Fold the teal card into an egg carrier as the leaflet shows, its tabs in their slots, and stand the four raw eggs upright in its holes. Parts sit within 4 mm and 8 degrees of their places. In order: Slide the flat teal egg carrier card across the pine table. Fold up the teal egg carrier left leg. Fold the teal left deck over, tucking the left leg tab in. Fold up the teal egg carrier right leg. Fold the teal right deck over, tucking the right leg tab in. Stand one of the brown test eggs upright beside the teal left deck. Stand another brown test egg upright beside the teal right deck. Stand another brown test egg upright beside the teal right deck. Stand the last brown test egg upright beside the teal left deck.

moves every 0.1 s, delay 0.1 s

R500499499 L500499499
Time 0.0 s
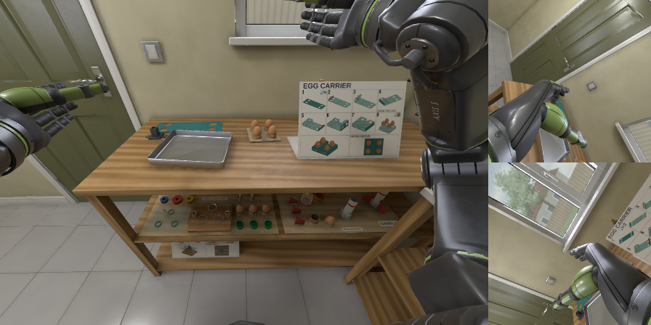C537 R522489349418486555555505583096t515488623i521606624m504606625r487607622l472604602e599550310 L427520327536494593592488464096t515512623i521394624m504394625r487393622l472396602e385577267

R500497499 L500497499
R500491499e500492500 L500491499e500492500
R499484499e500484500 L499484499e500485499
R499477498e500479500 L499478499e500479500
R500475498e498478501 L500476499e501477502
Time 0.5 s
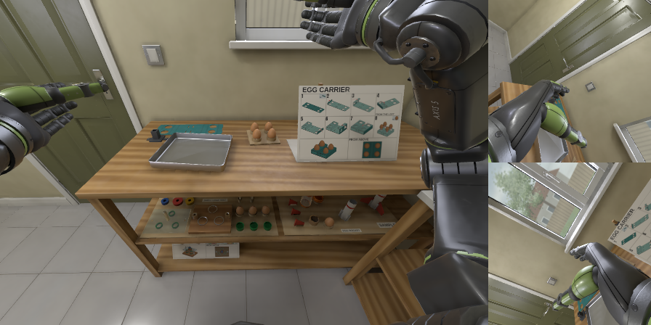C537 R522488349418486555555505583096t515488623i521606624m504606625r487607622l472604602e598551310 L427519327536494593592488464096t515512623i521394624m504394625r487393622l472396602e385578267

R500474499e498477501 L500474498e501476502
R500476499e499477500 L500475498e500477501
R500479499e500479500 L500478499e500479500
R500479498e501480500 L500480499e500480499
R500478498e500479500 L500479499e500480499
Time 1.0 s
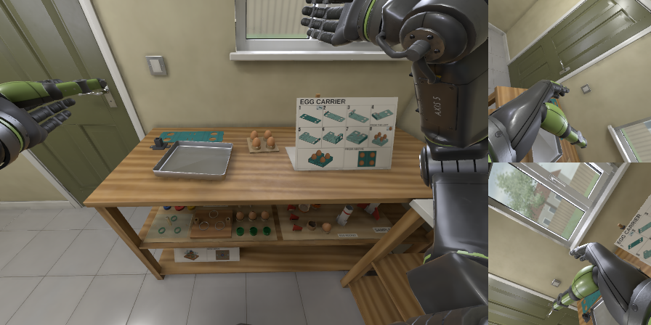C537 R522487349418486555555505583096t515488623i521606624m504606625r487607622l472604602e598550310 L427518327536494593593488464096t515512623i521394624m504394625r487393622l472396602e385577268

R500477498e500478500 L500477498e500478500
R499479499e501479499 L500479498e500479499
R499485499e503483498 L500484498e499484496
R500492498
hold
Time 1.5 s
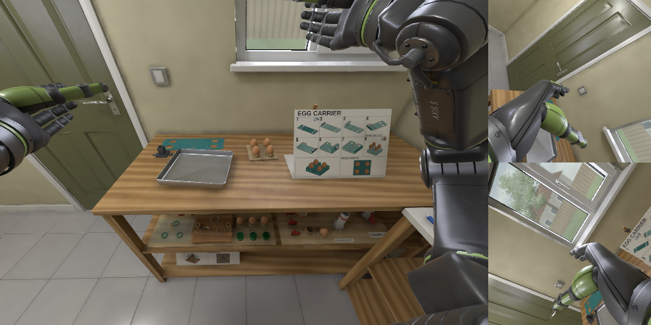C537 R522489349418486555555505583096t515488623i521606624m504606625r487607622l472604602e598550310 L427520327536494593592488464096t515512623i521394624m504394625r487393622l472396602e385578267

hold
hold
hold
hold
B503503498
L500498499 B509508495
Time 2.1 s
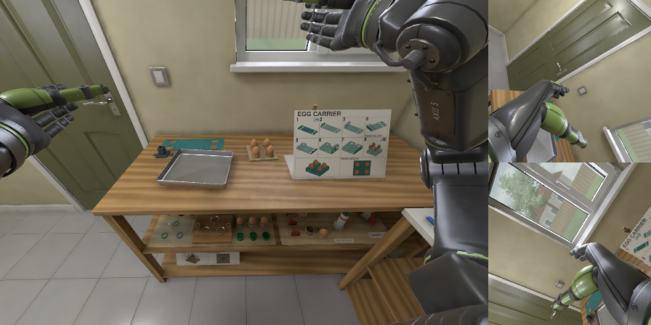C537 R522489349418486555555505583096t515488623i521606624m504606625r487607622l472604602e599550310 L427520327536494593592488464096t515512623i521394624m504394625r487393622l472396602e385577266

B516515491
B523522487
B530529484
B536534481
L498500501 B541538478
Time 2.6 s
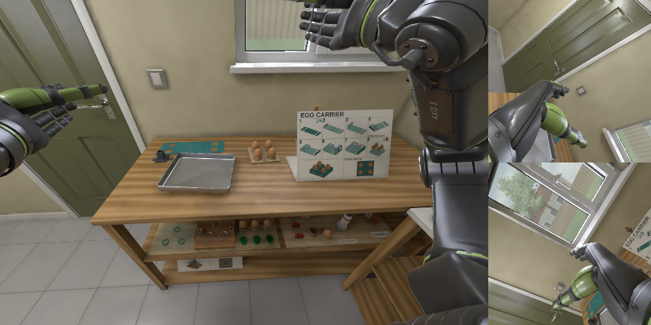C537 R522489349418486555555505583096t515488623i521606624m504606625r487607622l472604602e597550311 L427520327536494593593488464096t515512623i521394624m504394625r487393622l472396602e384577267

B544541476
B546543475
B549545473
B550545473
B548544474
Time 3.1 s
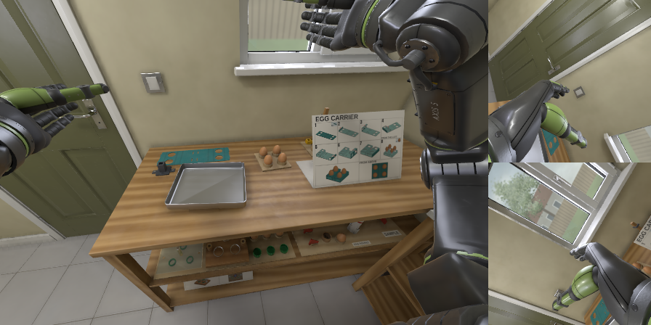C537 R522489349418486555555505583096t515488623i521606624m504606625r487607622l472604602e598550310 L427520327536494593593488464096t515512623i521394624m504394625r487393622l472396602e385577267

B546543475
B543540476
B539536478
B533531481
B527526485
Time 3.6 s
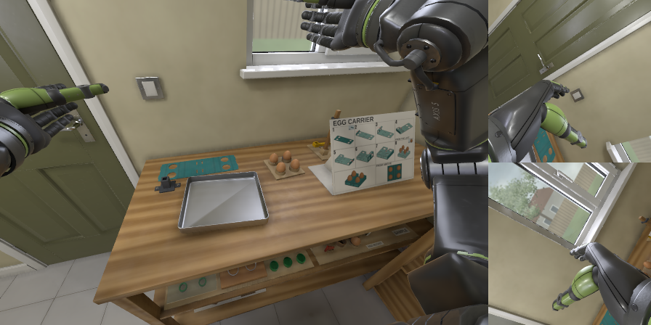C538 R522489349418486555555505583096t515488623i521606624m504606625r487607622l472604602e599550310 L427520327536494593592488464096t515512623i521394624m504394625r487393622l472396602e386577266

B521520489
B514513493
B506506496
hold
hold
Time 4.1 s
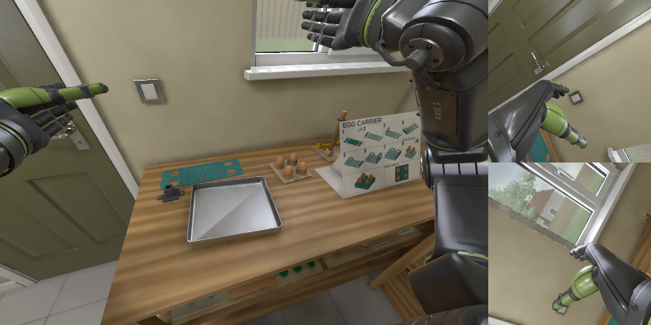C538 R523489349418486555555505583096t515488623i521606624m504606625r487607622l472604602e600550309 L427520326536494593592488464096t515512623i521394624m504394625r487393622l472396602e386577266

hold
hold
hold
hold
hold
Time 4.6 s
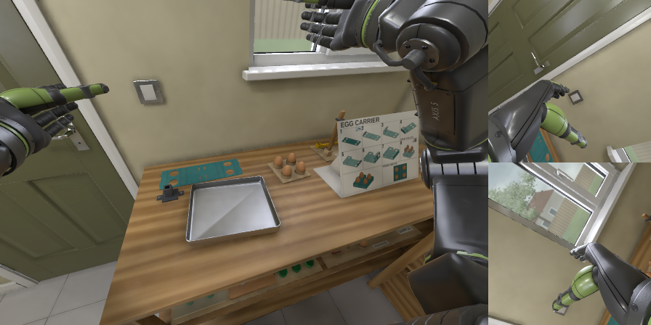C537 R522489349418486555555505583096t515488623i521606624m504606625r487607622l472604602e599550310 L427520327536494593592488464096t515512623i521394624m504394625r487393622l472396602e385577267

hold
hold
R500499499i499500500m500490500r500497501
Ri497500500m500466493r500476499l501488505
Ri495500500m501445471r501442481l505457504
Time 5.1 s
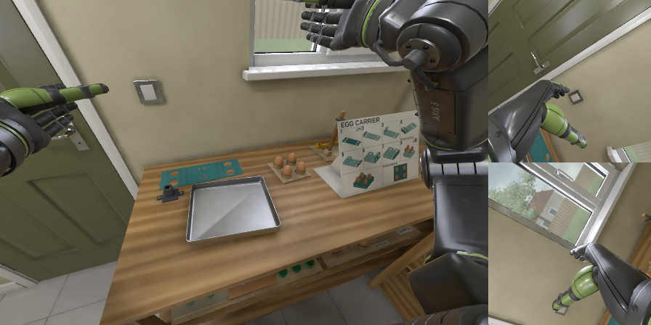C537 R522489349418486555555505583096t515488623i521606624m504604625r487606622l472604602e599550310 L427520327536494593592488464096t515512623i521394624m504394625r487393622l472396602e385577267

Ri495500500m502451457r502440455l507438480
Rm502474462r503463450l505451456 L500499499
Rm501492480l503479458
Rm500498493
Rm500500495l500501492
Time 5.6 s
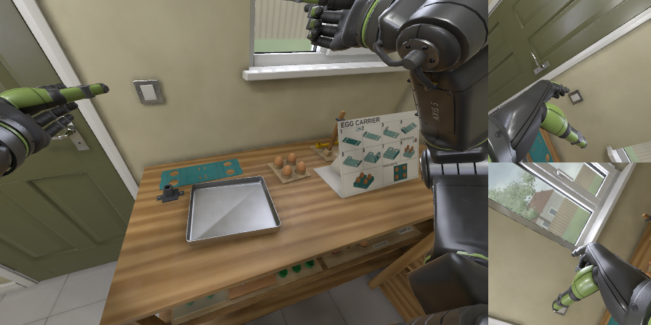C537 R522489349418486555555505583072t515488623i515605624m506544580r490540572l479538568e599550310 L427520327536494593592488464096t515512623i521394624m504394625r487393622l472396602e385577267

Rr500500498l500500496
Rr500501496l500500497 Lm500503500
Rm500500499r500500498 Li498500500m500520498r500513502l500503502
Rr500500498 Li496500500m500547483r501546492l502524507
Li495500500m502555459r502561468l506556494
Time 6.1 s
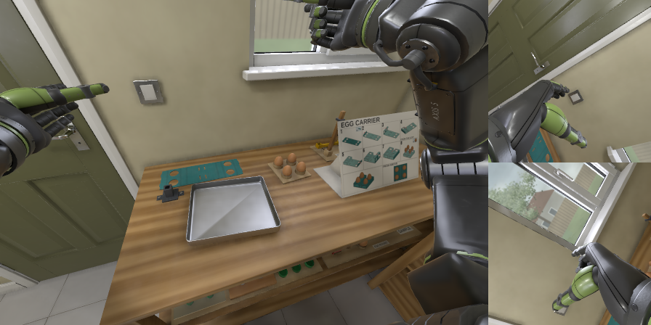C537 R522489349418486555555505583072t515488623i515605624m506544575r490540567l479539560e599550310 L427520327536494593592488464096t515512623i521394624m504400625r487396622l472396603e385577267

Lm502539454r502549450l507561465
Li498500500m502515468r502521458l504537454
Ll501509465
Lm500500496l500500488
Lr500500495l501499495
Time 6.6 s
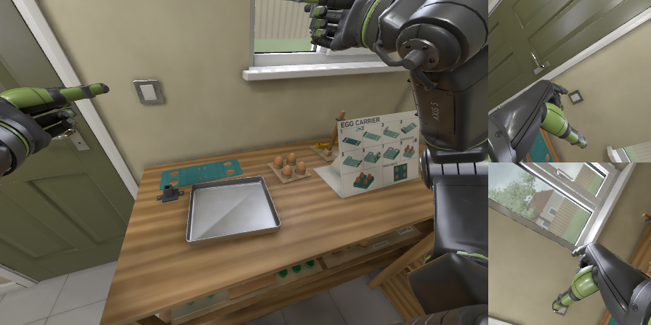C537 R522489349418486555555505583072t515488623i515605624m506544574r490540566l479539559e599550310 L427520327536494593592488464072t515512623i516395624m506456576r490460572l478462565e385577267

Lr500500498
Re510492491 Lr500500498
Re516485484 Lr500500498
Re517484482
Re513485484 Lr500499499
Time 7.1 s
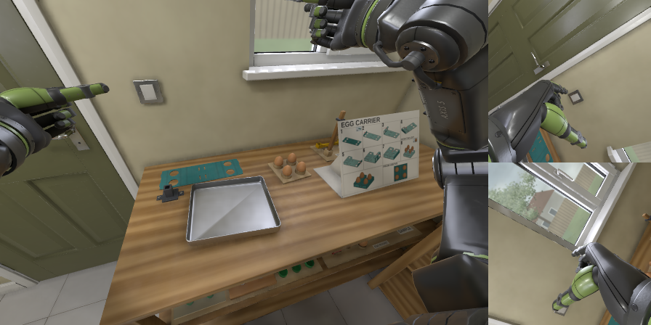C537 R522489349418486555555505583072t515488623i515605624m506544574r490540566l479539559e602546306 L427520327536494593592488464072t515512623i515394624m506456574r490461567l479461560e385577267

Re513486484
Re511487485
Re509487486
Re507488487
Re506488487
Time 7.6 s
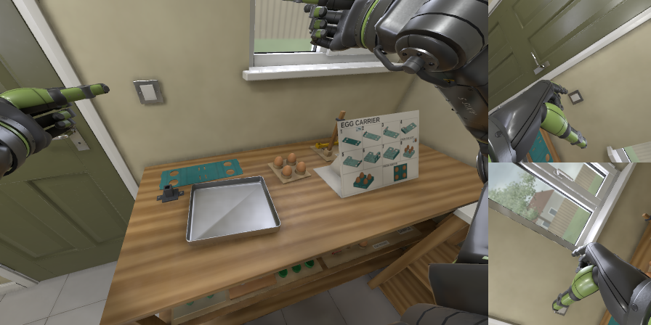C537 R522489349418486555555505583072t515488623i515605624m506544574r490540566l479539559e609539298 L427520327536494593592488464072t515512623i515394624m506456574r490460567l479461560e385577267

Re506488487
Re506488487
Re504489488
Re504490488
R496501498498498501500t500509502i500485502e504491490 L499500499t500491502i500509502
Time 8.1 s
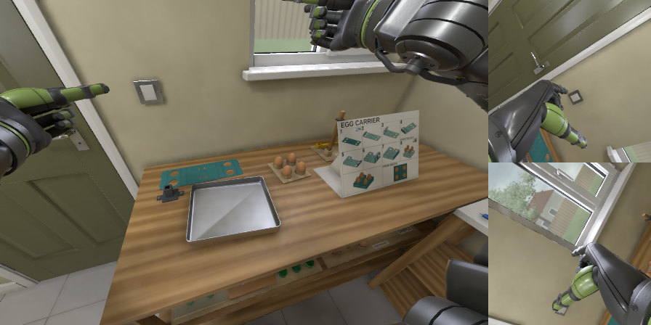C537 R522489349418486555555505583072t515488623i515605624m506544574r490540566l479539559e612532291 L427520327536494593592488464072t515512623i515394624m506456574r490460567l479461560e385577267

R488505496494493503500t500512501i500483498e501494496 L499504502499502502500t500488501i500511501
R478511494490487504500t500512501i500485496e498498502 L498508505498503503500t500488501i500513501
R466519493484481506500t500509498i501487484e496500506 L497511507497504504500t500491498i500511493
R459522490479476508500t500510492i501489485e494500509 L497513509496505505500t500490492i500512486
R457522486475473511500t500512485i501491489e494501510 L496515511495506506500t500488484i500512483
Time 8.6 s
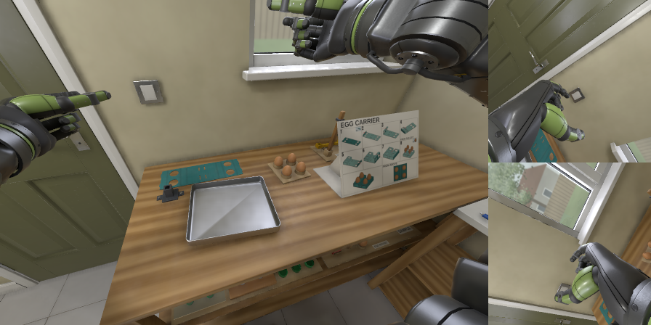C537 R513494347410488541538522590047t515502624i515584619m506544574r490540566l479539559e611530290 L427523329540499592591491460050t515498624i515411624m506456574r490460567l479461560e383580264

R459520482472473514500t500511484i500497496 L496517512495507507500t501490485i501510489
R464517480470474515500t500509490 L496519513494507508500t501491489i501504495
R469512480468476516500t500503502i501494499m500500499r500500499 L496519513494507508500t500495496i500503499
R474507482466479516500t500498502i500499500m500499500r500501500 L497519513495508507500i500501500
R479503484465481516500t500500499i500498500m500499500 L497519513495507507500t500498500i500502500r500500499
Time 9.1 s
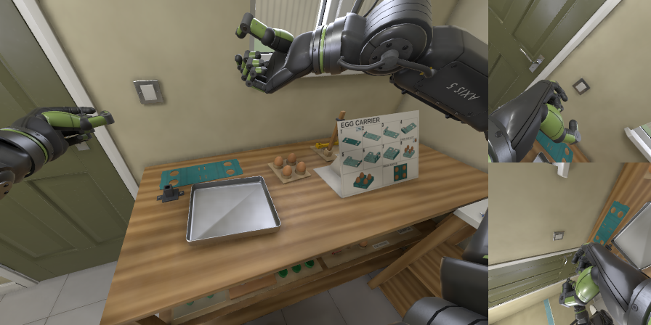C537 R492505337404474504484571569027t516518609i516574607m506544574r490540566l479539559e607531297 L425534337550514585586498450027t517482607i516425607m506456574r490460567l479461560e380583255

R483499486465483517500t501508495i501495498m500500498r500500498l500501498 L496519514494507508500t500499500i500501500
R487496491464486517500t501515494i502488496m500500497r500500497l501500497 L496518514494507508500i500499500
R490494496463488516500t500501498i499503501m500500501r500500501l500500501 L497518513494507507500i500499500
R493492500463489516500m500500502l500500502 L497518513494507507500e496496495
R495492505462491517500t500493501l500500502 L497519514495508508500
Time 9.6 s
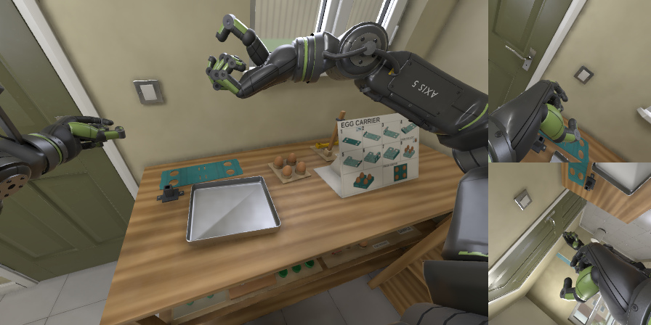C537 R483503331416447506447585502013t516526605i518566605m506543572r490540564l479539558e602538305 L424546344558531575578504438025t516481607i516425608m506456574r490460566l479461560e378585251

R497493511462493516500 L497518514495507508500
R499494517460494515500i500501500 L497519514494507508500
R500495521460495515500 L498518514494507508500
R501498525460497515500 L498518514495507507500
R502502528461498514500 L498519514495507507500
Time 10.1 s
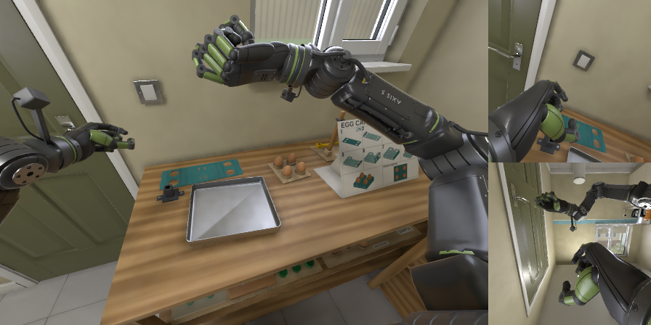C537 R482500341431441541430542442025t517519606i516575608m506543574r490541566l479539560e598547310 L422558352562548562568508427025t516481607i516425608m506456574r490460566l479461560e377583251

R503506531461499513500 L497519514494507508500
R504511534460500513500 L497519514494507508500
R505515535460502513500 L498518514495507507500
R505520536459503512500 L498518514495507507500
R506526536459503511500 L498519514494507508500
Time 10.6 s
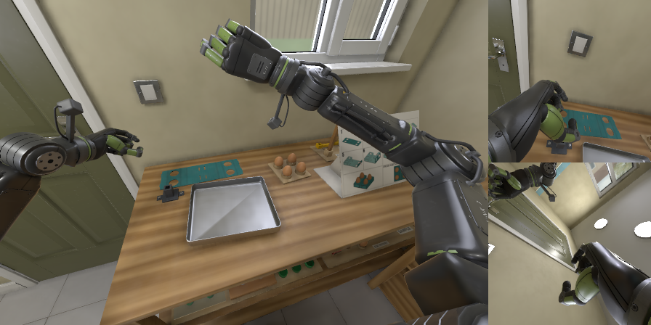C537 R484506360442472576428473436025t517519606i516575608m506543574r490541566l479539560e595553313 L421570360562562548556508417025t516481607i516425608m506456574r490460566l479461560e379581255

R507532535460504511500 L498519515494507508500
R507536532460506510500e498505501 L498518515495507508500
R507540529459507509500 L499519514495507508500
R508544525459507509500 L499519513494507507500
R509547520460508509500 L498518513495506507500e509493514
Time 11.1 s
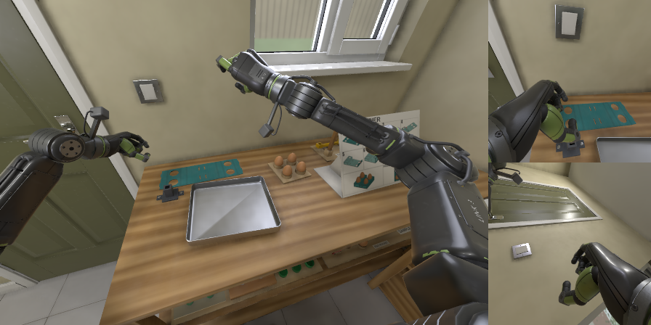C538 R488526380450527582435425486025t517519606i516575608m506543574r490541566l479539560e594554314 L419581368557576532542506410025t516481607i516425608m506456574r490460566l479461560e383579263

R509551516460509508500 L498519513496506506500
R509553511459509507500 L499518513496505505500
R509554505459509506500 L499518511497504505500
R509553499459510505500 L499517510498503504500
R509553492459511504500e497502503 L499518510498502503500
